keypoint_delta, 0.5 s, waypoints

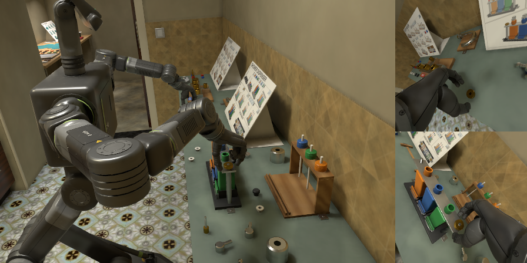R 58 496 799, -1 100 0, 82 1 57, 43, tips 15 18 124, 24 76 125, 6 77 126, -10 40 66, -22 39 60. L -85 594 1570, 1 100 0, -65 0 -76, 50, tips 15 -15 124, 23 -79 125, 6 -80 126, -10 -40 66, -21 -39 60. Base. Camera 1470, -3 43 90, 100 7 0

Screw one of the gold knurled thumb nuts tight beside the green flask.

R500500500508500506492500495t500504500i500495500m500494500r500500500l500500500 L500500500497501497503501504t500500500i500500500m500501500r500500500l501500500 B500500500
